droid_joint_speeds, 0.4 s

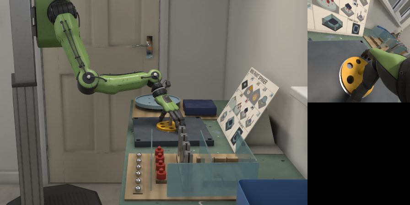R joints 9 35 86 -81 70, 479 -485 36, 2 0 -100, 33 -94 1, 96, tips 15 -29 113, 21 122 114, 4 124 114, -12 123 111. Torso joints 734. Base. Camera -150 -2135 627, 30 92 -27, 95 -31 1

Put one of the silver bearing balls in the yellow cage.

[0.07, 0.04, 0.13, -0.29, 0.11, 0.00, 0.000, 0.000, 0.000, 0.000, 0.000, 0.000, 0.000, 0.000, 0.000, 0.000, 0.000, 0.000, 0.000, 0.000, 0.000, 0.000]
